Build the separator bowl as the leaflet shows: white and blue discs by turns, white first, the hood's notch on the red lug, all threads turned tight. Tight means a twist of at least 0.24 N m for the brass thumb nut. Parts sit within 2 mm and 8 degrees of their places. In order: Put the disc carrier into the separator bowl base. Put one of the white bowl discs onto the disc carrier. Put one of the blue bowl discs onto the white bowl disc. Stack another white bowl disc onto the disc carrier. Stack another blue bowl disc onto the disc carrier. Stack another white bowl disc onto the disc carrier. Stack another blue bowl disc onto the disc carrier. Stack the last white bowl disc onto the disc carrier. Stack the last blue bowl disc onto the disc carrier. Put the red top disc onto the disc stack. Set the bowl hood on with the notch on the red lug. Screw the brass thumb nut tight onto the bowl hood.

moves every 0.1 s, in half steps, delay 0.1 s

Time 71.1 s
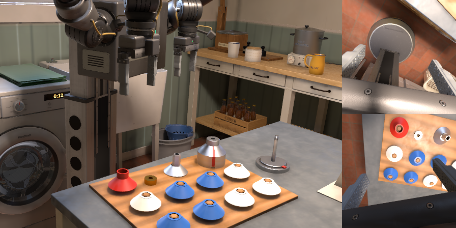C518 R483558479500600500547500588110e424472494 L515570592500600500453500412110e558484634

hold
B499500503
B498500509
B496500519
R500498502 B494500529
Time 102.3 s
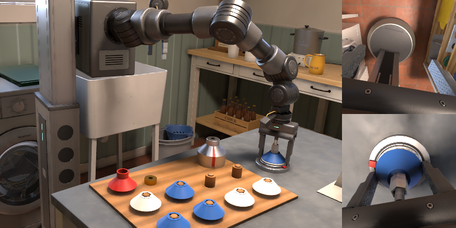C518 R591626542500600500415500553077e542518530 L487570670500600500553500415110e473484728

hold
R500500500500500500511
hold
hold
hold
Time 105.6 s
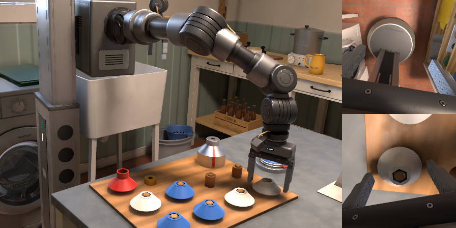C518 R574627493500600500415500553091e522525509 L487570670500600500553500415110e473484728

hold
R498502500
hold
R500500500500500500481
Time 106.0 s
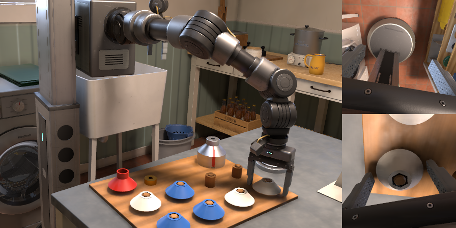C518 R574628493500600500415500553091e522526509 L487570670500600500553500415110e473484728

hold
hold
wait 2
R498498500500500500494
R500484502
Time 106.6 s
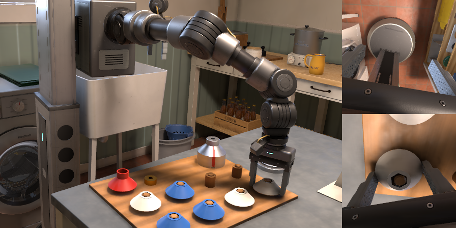C518 R574628493500600500415500553077e522526509 L487570670500600500553500415110e473484728

R501458506
R507438521500498500500
R512432544500492500500
R522440569500488500500
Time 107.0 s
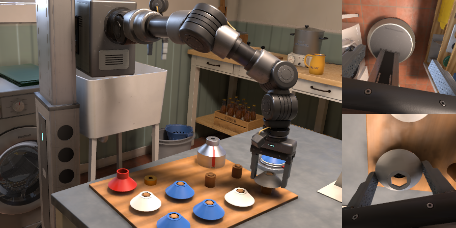C518 R575619495500600500414500552077e521518509 L487570670500600500553500415110e473484728

R528448588500488500500
R532454595500490500500e520488518
R533454599500488502500
R533454601500488502500
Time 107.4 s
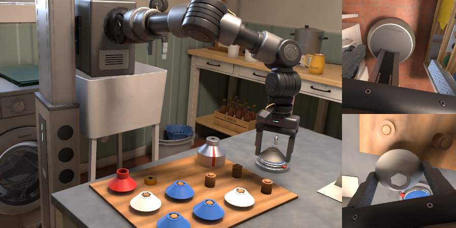C518 R581609513500600499411500545077e525515513 L487570670500600500553500415110e473484728

R533454601502488500500
R533462599502488500500
R529476594502488500500
R525496576502490500500
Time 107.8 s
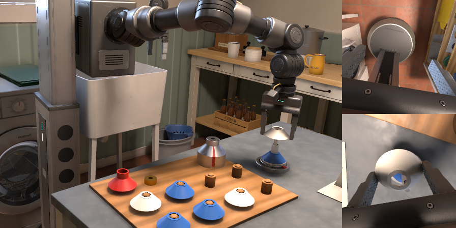C518 R587600533499600499407500537077e533507523 L487570670500600500553500415110e473484728

R517518547502490500500
R507524521
R501514504
hold
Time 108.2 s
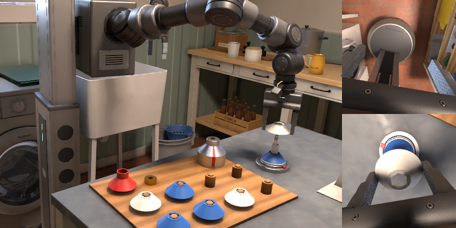C518 R590603542499600500405499532077e537507527 L487570670500600500553500415110e473484728

R500498500
hold
R500510502
R500530500
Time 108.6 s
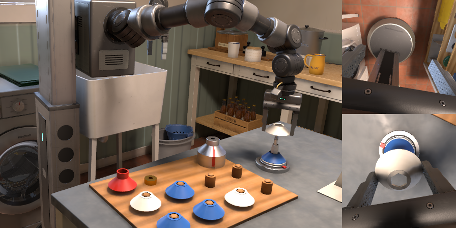C518 R591603542500600500405500532077e537507527 L487570670500600500553500415110e473484728

R500548500
R500558500
R500556500
R500546500
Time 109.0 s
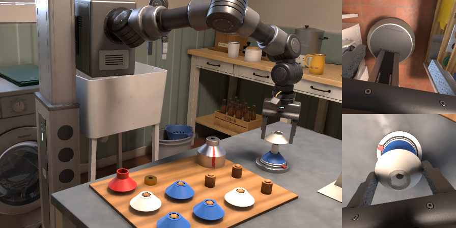C518 R591614542499600500405499532077e540512528 L487570670500600500553500415110e473484728

R500530500
R498520500
R498518500
R500522500
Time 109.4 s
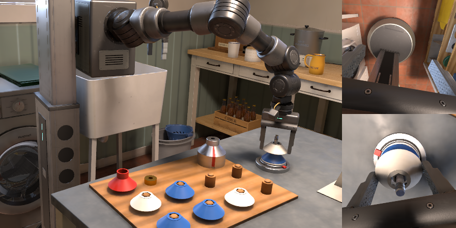C518 R591620542500600500405500532077e541515529 L487570670500600500553500415110e473484728

R500524502
R500526500
R500520500
R500510500
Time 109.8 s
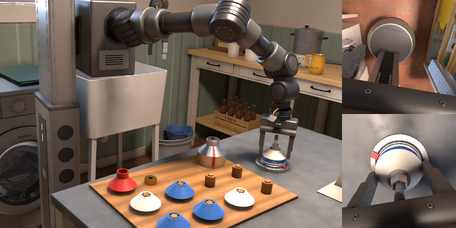C518 R591625542500600500405500532077e542517530 L487570670500600500553500415110e473484728

hold
hold
hold
hold
R500500500500498500512
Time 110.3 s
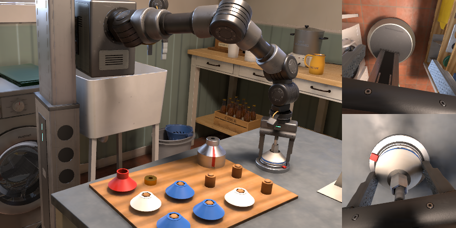C518 R591626542500600500405500532077e543518530 L487570670500600500553500415110e473484728

hold
R500500500500500500500
hold
R498484500
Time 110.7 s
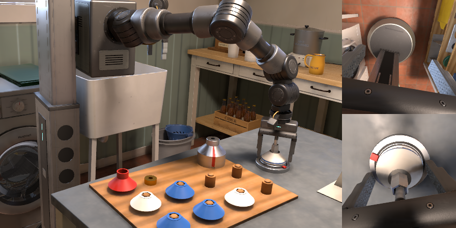C518 R591626542500600500405500531089e543518530 L487570670500600500553500415110e473484728

R498454500
R500428500
R498416500
R488416491
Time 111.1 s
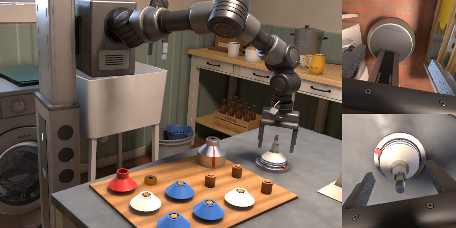C518 R591613542500600500405500531089e539512527 L487570670500600500553500415110e473484728

R470424476
R452446460498500500503
R440476452e442504441
R437498449e444490453
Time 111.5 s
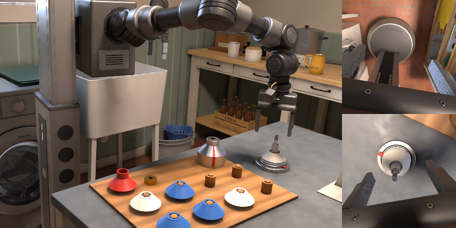C518 R582602535500600500405500531089e528510517 L487570670500600500553500415110e473484728

R432508446e443470464
R423512440e438458469
R413514434e434454472
R403516426
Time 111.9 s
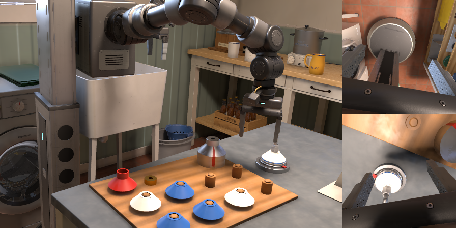C518 R567604524500600500405500531092e515502510 L487570670500600500553500415110e473484728

R398518419
R395518417
R393518418
R394518419
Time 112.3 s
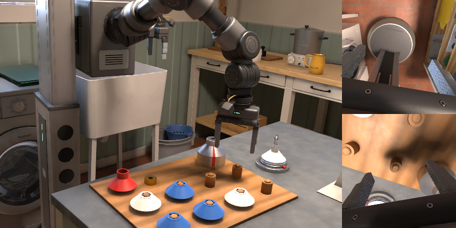C518 R546608507500600500405500531092e501494506 L487570670500600500553500415110e473484728

R396518419
R400516420
R402518422500502500500
R413518432
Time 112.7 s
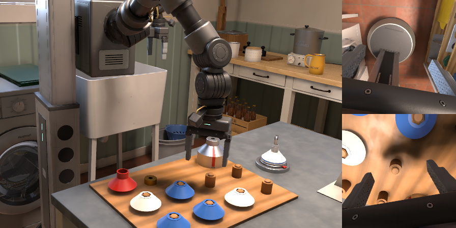C518 R525612491500600500405500531092e490491504 L487570670500600500553500415110e473484728

R428520443
R448524460
R468526475
R487518489
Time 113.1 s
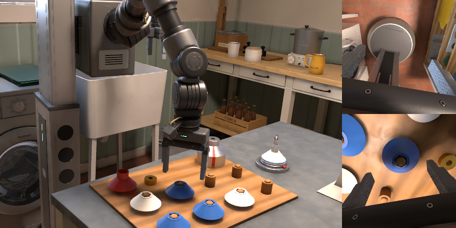C518 R513617482500600500405500531092e485493502 L487570670500600500553500415110e473484728

hold
hold
hold
R498498500
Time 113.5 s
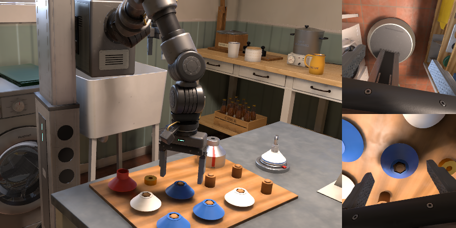C518 R513618481500600500405500531092e485494501 L487570670500600500553500415110e473484728

hold
hold
R498498500
hold
hold
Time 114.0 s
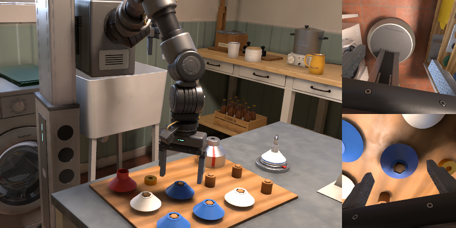C518 R513618481500600499405500531092e485493501 L487570670500600500553500415110e473484728

hold
R502518502
R502536502
R502544502
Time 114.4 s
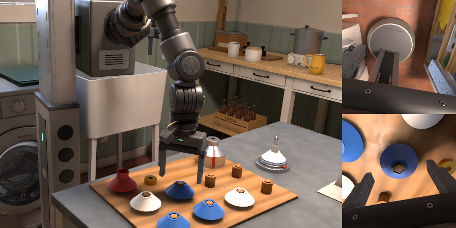C518 R513620482500600500405500531092e486496501 L487570670500600500553500415110e473484728

R500538498
R500528500500500500500
R500520502500500500481
hold
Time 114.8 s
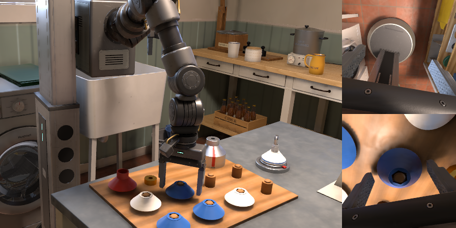C518 R513627482500600500405500531092e489501499 L487570670500600500553500415110e473484728

hold
R500500500
R500496500
R503472503500500500493
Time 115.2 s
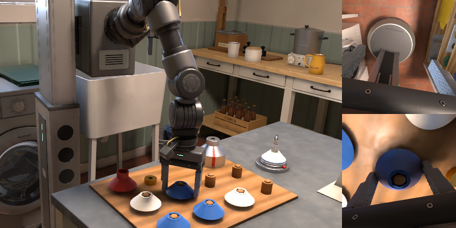C518 R513628482500600500405500531077e489501499 L487570670500600500553500415110e473484728

R510446510500500500504
R536436531
R566446555
R590460572500502500500
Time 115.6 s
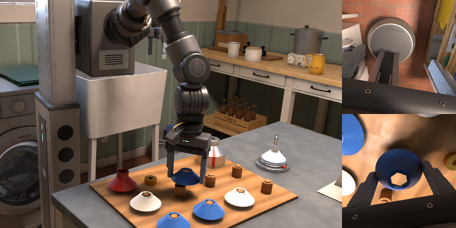C518 R520616487500600499405501532077e489493502 L487570670500600500553500415110e473484728

R604472581
R612476585502502502500
R610476586502502502500
R608474586500502500500
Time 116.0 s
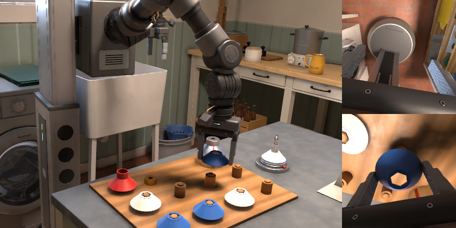C518 R543611504499600500406499533077e500495505 L487570670500600500553500415110e473484728

R608474588500502498500
R608474588500502498500
R605476585500502500500e569562515
R588480570500502500500e560570511
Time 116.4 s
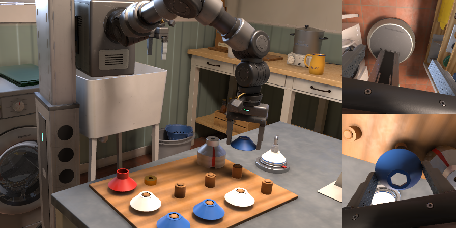C518 R565606522500600500406500535077e514504509 L487570670500600500553500415110e473484728

R565484551e545566508
R554486541e542550515
R550486542e545530525
R550488540500502498500e545494537
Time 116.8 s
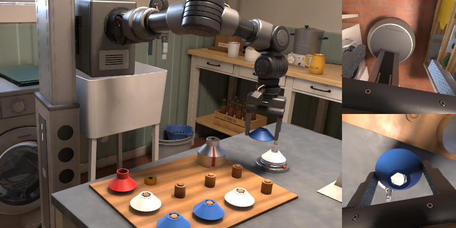C518 R577603531499600500407500535077e523514512 L487570670500600500553500415110e473484728

R550490542e548464551
R550492542e548452559
R546498539502500500500
R538508532
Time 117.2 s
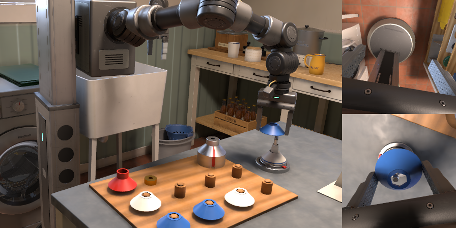C518 R587602539500600500407500537077e533507523 L487570670500600500553500415110e473484728

R526514523
R513508511
hold
hold
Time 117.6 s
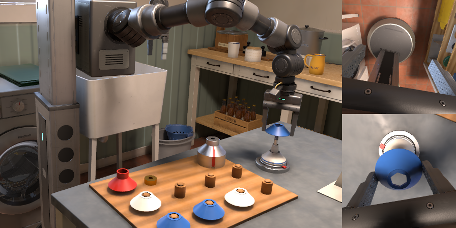C518 R591603542500600500407500537077e537507527 L487570670500600500553500415110e473484728

hold
R500518500
R500540502500502500500
R500556500
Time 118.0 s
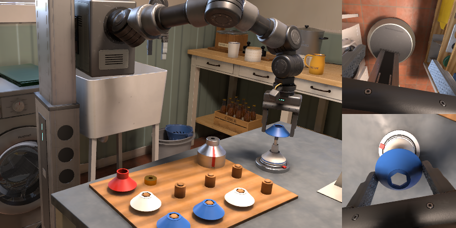C518 R591607542500600500407500537077e538508527 L487570670500600500553500415110e473484728

R500558500
R498548500
R498538500
R500526502
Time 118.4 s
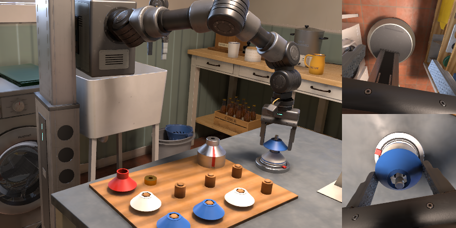C518 R590617542500600500407500538077e540513528 L487570670500600500553500415110e473484728

R500520500
R500516500
R498518500
R500522500
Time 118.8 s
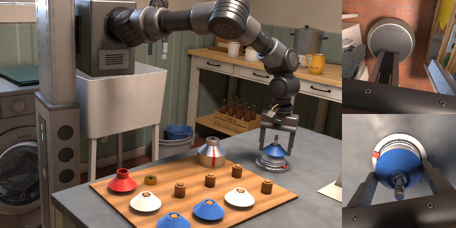C518 R590622542500600500407500538077e541515529 L487570670500600500553500415110e473484728

R500522500
R500514500
hold
hold
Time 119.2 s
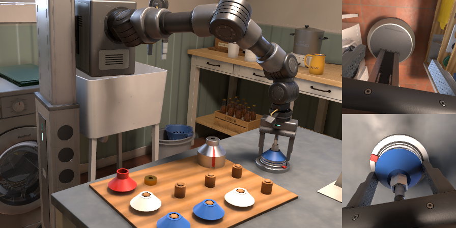C518 R591625542500600500407500538077e542517530 L487570670500600500553500415110e473484728

hold
hold
hold
R500500502
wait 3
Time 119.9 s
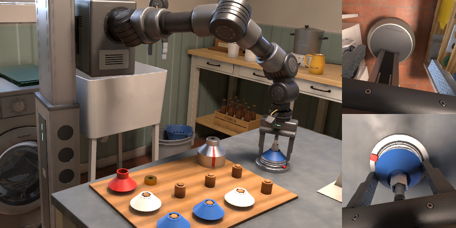C518 R591625542500600500407500538077e542517530 L487570670500600500553500415110e473484728

R500500500500500500511
hold
hold
hold
hold
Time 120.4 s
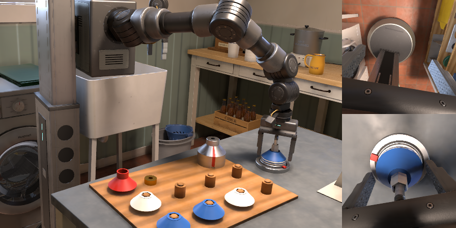C518 R591625542500600500407500538088e542517530 L487570670500600500553500415110e473484728

hold
R500484500
R500454500
R500428502
R498414500
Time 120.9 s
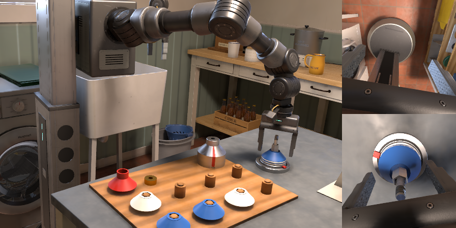C518 R591617542500600501407500538088e540513528 L487570670500600500553500415110e473484728

R491414488498500500503
R480426466
R465452438
R454484414e443514439
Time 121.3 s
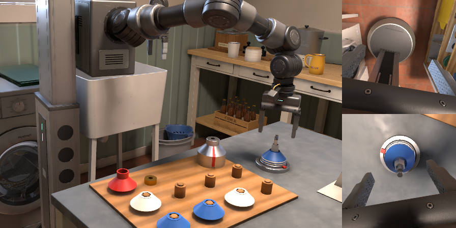C518 R587602536500600500407500538091e532508521 L487570671500600500553500415110e473484728

R445510404e440512442
R444520406e444502453
R444522406e449488464
R443522404
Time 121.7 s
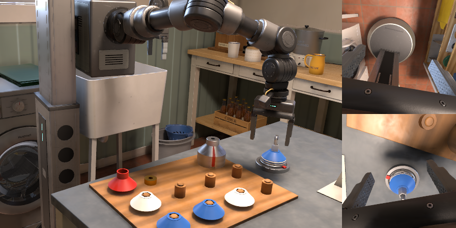C518 R576605517500600500407500537091e520509511 L487570670500600500553500415110e473484728

R443520402
R443520400
R443520402
R443522404
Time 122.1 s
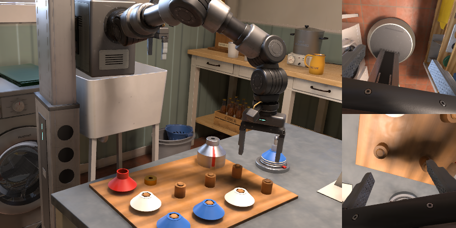C518 R565610497500600500407500537091e512505507 L487570670500600500553500415110e473484728

R446522406
R450524415
R460526431
R473528453
